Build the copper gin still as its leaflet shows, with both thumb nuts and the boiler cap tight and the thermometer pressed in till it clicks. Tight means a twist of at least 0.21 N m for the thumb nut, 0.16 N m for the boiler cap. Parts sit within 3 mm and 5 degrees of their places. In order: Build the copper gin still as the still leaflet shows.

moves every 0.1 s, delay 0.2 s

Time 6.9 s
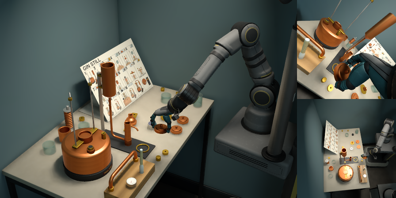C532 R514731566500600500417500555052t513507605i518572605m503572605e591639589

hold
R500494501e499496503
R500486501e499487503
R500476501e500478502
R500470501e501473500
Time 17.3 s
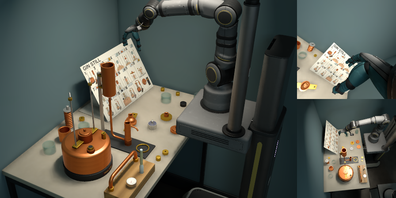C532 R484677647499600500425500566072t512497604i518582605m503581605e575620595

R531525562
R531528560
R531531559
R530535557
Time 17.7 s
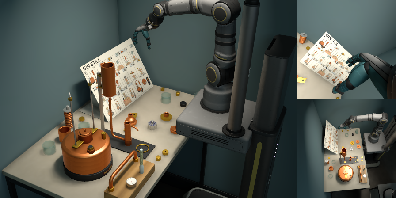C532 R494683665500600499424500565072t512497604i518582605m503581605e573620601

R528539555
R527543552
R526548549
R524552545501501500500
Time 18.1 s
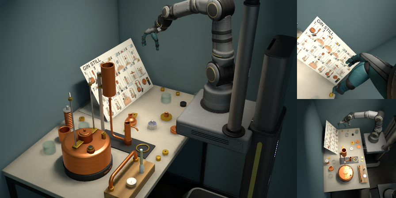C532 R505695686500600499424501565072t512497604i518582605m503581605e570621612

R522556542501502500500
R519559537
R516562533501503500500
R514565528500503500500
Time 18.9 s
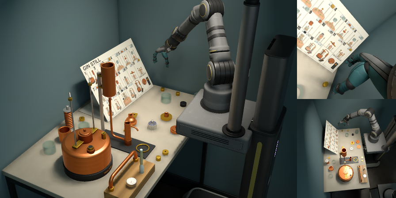C532 R519730710501600499426501567072t512497604i518582605m503581605e568635643

R502561507501504500500
R500549504
R499536502
R499523500501501500500
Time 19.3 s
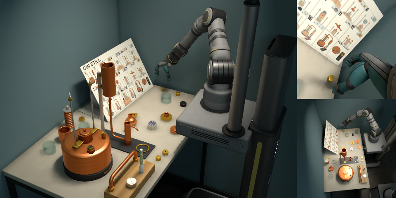C532 R522755715500600499429501571072t512497605i518582605m503581605e574650657

R499513500
hold
hold
hold
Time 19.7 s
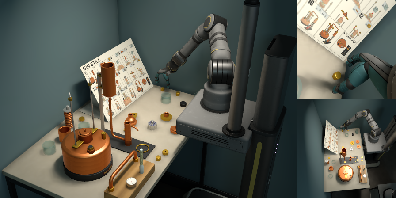C532 R522765716500600500431500572072t512497604i518582605m503581605e577659662

hold
R500500500
hold
R500500499
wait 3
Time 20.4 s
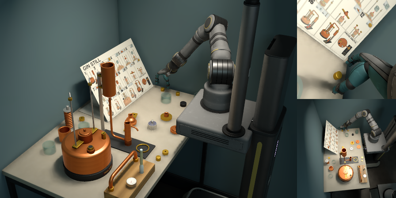C532 R521766716500600500431500572072t512497605i518582605m503581605e578659662

R499503499t500503500i500498500m500497500
R499506499t500505500i500496500m500494500
R499508499i500496500
R499508499t500504500i500496500m500495501
R500507500t500504500i500496500m500495500
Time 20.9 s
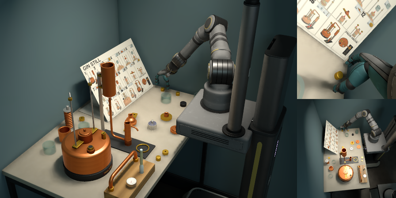C532 R521767715500600500431500572065t512501605i517579606m503577605e578660662

R500507500t500505500i500496500m500495500
R500507500i500496500m500495500
R499507500t500504500i500496500m500495500
R499506500t500504500i500496500m500495500
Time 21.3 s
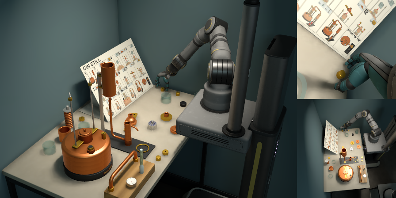C532 R521769715500600500431500572055t512505605i517574605m504572605e578662663

R499505500t500504500i500496500m500495500
Rt500504500i500496500m500495500
R500501500t500504500i500495500m500495500
Rt500504500i500495500m500495500
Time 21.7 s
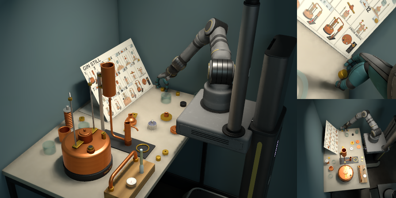C532 R521771715500600500431500572045t512510605i517569605m504566605e579665664

Rt500504500i500495500m500495500
Rt500504500i500495500m500495500
Rt500504500i500495500m500495500
Rt500504500i500494500m500495500
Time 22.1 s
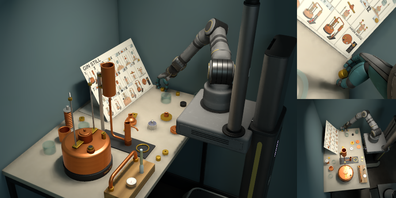C532 R521772715500600500431500572035t512514605i517564606m504560605e579665664

Rt500505500i500494500m500495500
Rt500505500i500494500m500495500
Rt500505500i500494500m500495500
Rt500505500i500494500m500495500
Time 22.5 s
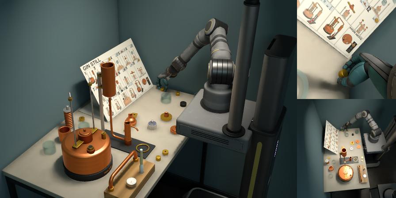C532 R521772715500600500431500572025t513518605i517558606m504554605e579665664

Rt500505500i500494500
Rt500503499i500498499m500499499
Rt501507498i500496498m500499499
R500493500t501511496i500494497m500497498
R500480500t501512497
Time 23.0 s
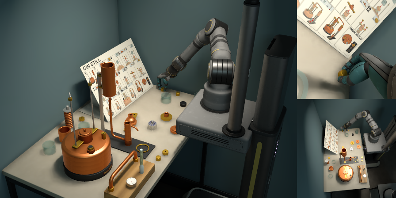C532 R521772715500600500431500572017t513522605i517552606m504550606e579665664

R499464498t500507499i500496499m500497499
R497451495500499500500t500506499
R494443489
R490439482499498500500t500507498i500495498
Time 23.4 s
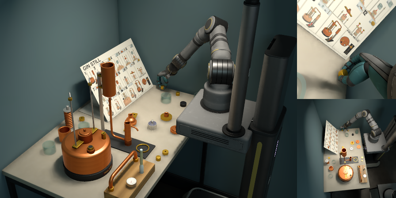C532 R521767715500600500431500572015t513523604i518552605m503550605e578660662

R486437475t500509498i500494498
R484437470499498500500t501510497
R483437468i499494498m500497498
R483438467500498500500
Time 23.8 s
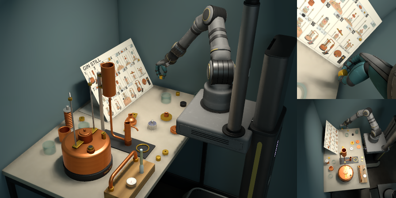C532 R519747710500600500429500571015t513523604i518552605m503550605e572643652

R482439466m500496498
R482439466
R482440464499499500500
R481441463499498500500
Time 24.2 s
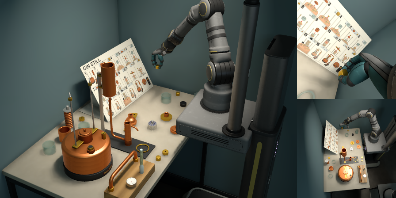C532 R513727700500600500428500570015t513523604i518552605m503550605e566629633

R481444460499497500500
R480446458499496500500
R479450455500495500500
R478453452500494499500
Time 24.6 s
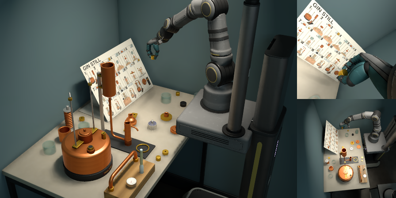C532 R507710689500600500427500568015t513523604i518552605m503550605e567622616

R477457449500493499500
R477460447499492499500
R476463444499491500500t499509498
R475467442499490500500
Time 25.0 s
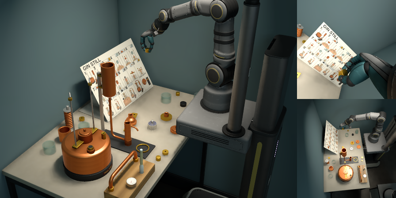C532 R499692672500600500423500563015t513523604i518552605m503550605e573620604

R475470441500489500500
R475474440500488500500
R475476438500488500500
R475479438499487500500
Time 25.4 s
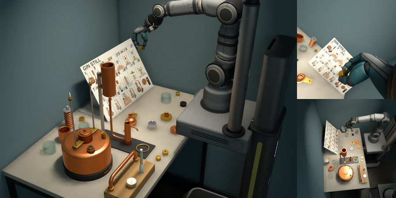C532 R491680653500600500416500555015t512523604i518551605m503550605e578620598

R475482437499487500500
R475485436499486500500
R475487435499486500500
R474489435499486500500
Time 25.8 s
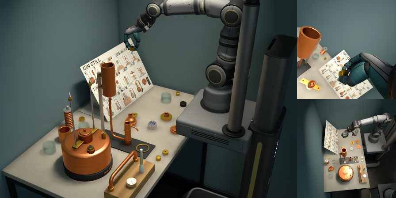C532 R482673632500600500409500542015t512523604i518551605m503550605e580621596

R474491435499486500500
R474492435500487500500
R474494435500487501500
R473495435499488501500
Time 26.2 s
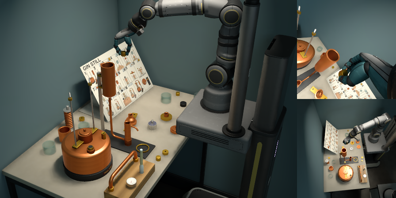C532 R474669611500600500404500527015t512523604i518551605m503550605e577620597

R471498436499489501500
R470501437499491500500
R468505438499494500500
R467510441
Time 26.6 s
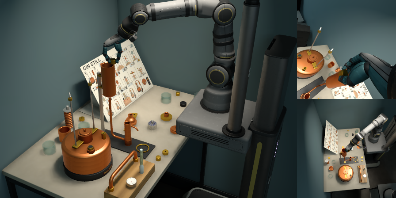C532 R464667589500600500401500513015t512523604i518551605m503550605e568621600

R466517448500501501500
R468524458500505501500
R470532471500510501500
R472540484500516501500
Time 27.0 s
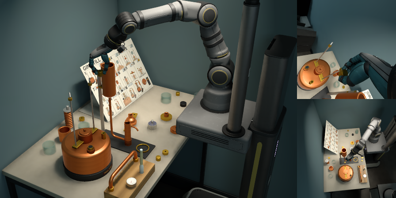C532 R455669571501600500400501508015t512523604i518551605m503550605e551625603

R474549493500519501500
R476557498500519501500
R479563501500517501500e471526488
R483567502500514501500
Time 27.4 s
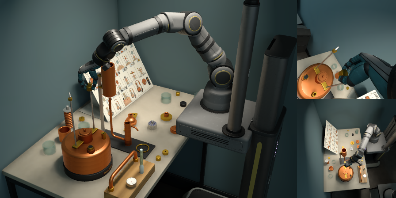C532 R444682561501600500403501523015t512523604i518551605m503550605e537633598

R487567502500510501500
R491566502
R495557502
R498544501
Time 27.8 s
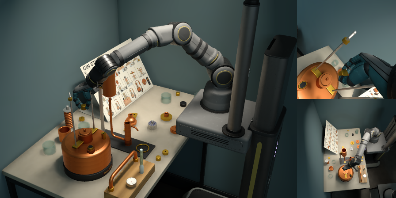C532 R437704561500600500408500540015t512523604i518551605m503550605e528641594

R500529501
R500517501t500507498i500496499m501498499
R500509501
hold
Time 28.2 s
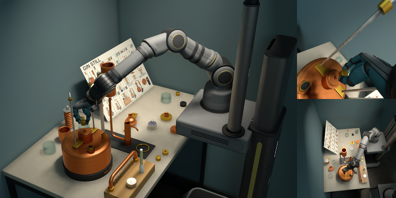C532 R436719561500600500409500541015t512523604i518551605m503550605e524647592

hold
hold
hold
hold
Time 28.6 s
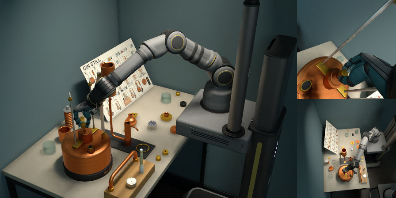C532 R436723561500600500409500541015t512523604i518552605m504551605e524647591

hold
R501498502
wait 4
Rt501507499
hold
hold
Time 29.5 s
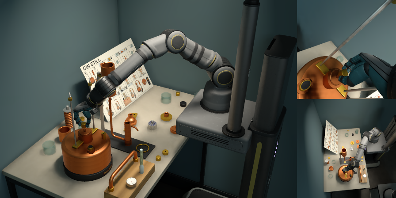C532 R436723562500600500409500541015t512523604i518552605m504551605e524647591

R501501501
R501502501
R501506501
R501508501
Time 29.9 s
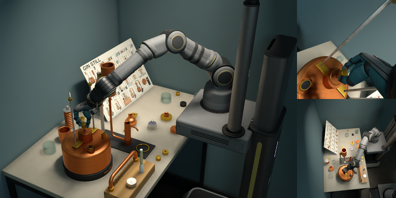C532 R436723562500600500409500541016t513523604i518552605m504550605e524647591

R500510501
R500510501
R500509501
R500507501
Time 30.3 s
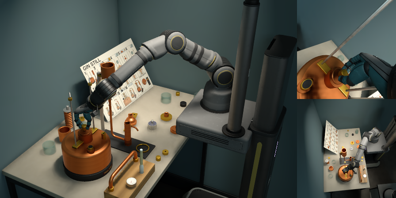C532 R436726562500600500409500541016t513523604i518552605m504550605e524648591

R500504501
hold
hold
hold
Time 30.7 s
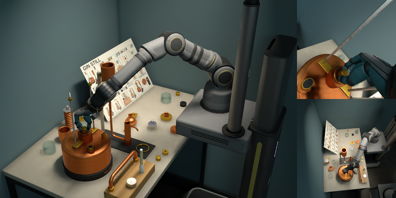C532 R436728562500600500409500541016t513523604i518552605m504550605e523649591

R501500501t501504499i500498499m500499499
Rt500499500i500499500m500499500
Ri500501500m500501500
R500497501t500498500i500502500m500502500
R500486501t500498500i500503500m500503500
R500471501500499500500t500497500i500503500m500503500
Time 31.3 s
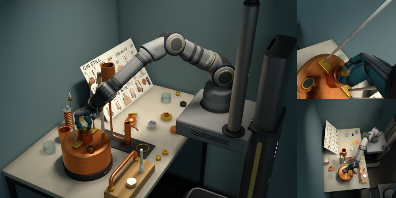C532 R436728562500600500409500541018t513521605i518553605m504551605e523649591

R500453501500498500500t500493500i500509500m500510500
R501440501500497500500t500488500i500514500m500514500
R501432501500497500500t500484500i500518500m500518500
R501429501499496500500t500482500i500518500m500520500
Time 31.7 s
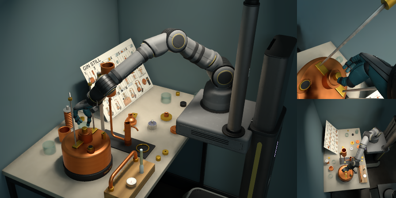C532 R436718562500600500408500540029t513517605i518559605m504558605e525646592

R501428502500496500500t500484500i500518500m500520500
R503428503500495500500t500486499m500516500
R507429506500495500500e511489508
R512431511500493499500i500503499e514486511
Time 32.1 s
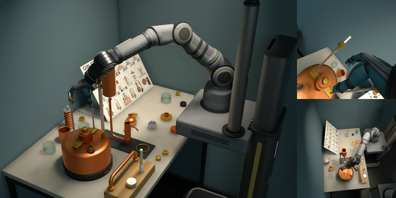C532 R436695562499600500407499536073t513497605i518583606m504582605e529640594

R519434518500491499500e521481516
R526438524500490500500
R535447531500488500500
R542457537500486500500
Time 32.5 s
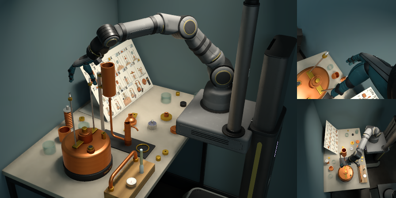C532 R440673565500600500404500528081t512491604i518587605m504588605e534635597

R547468543500485499500
R549478547500484499500
R546488553500483499500
R540496558500481499500
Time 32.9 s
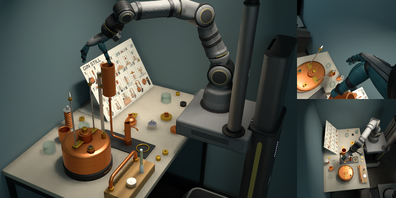C532 R454659577500600500401500513081t512491604i518588605m504588605e551625604

R530504563500479500500
R519511566500478500500
R507519567500478500500
R498526566500478500500
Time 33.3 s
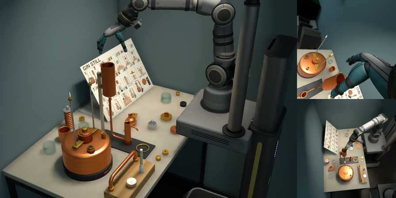C532 R467658595500600500400500490081t512491604i518588605m504588605e570620600

R489535562500479500500
R482542555500481500500
R476549545500483500500
R471554535500485500500
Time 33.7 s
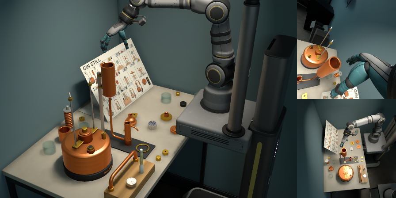C532 R467666616500600500406500466081t512491604i518588605m504588605e567621605

R468558523500488500500
R466560514500490500500
R464561505501493500500
R463561498501494501500
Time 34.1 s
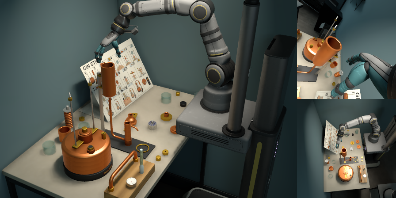C532 R457684627501600499413500451081t512491604i518588605m504588605e554626618

R463560492
R464560489500497501500
R465561488
R466562487500498501500
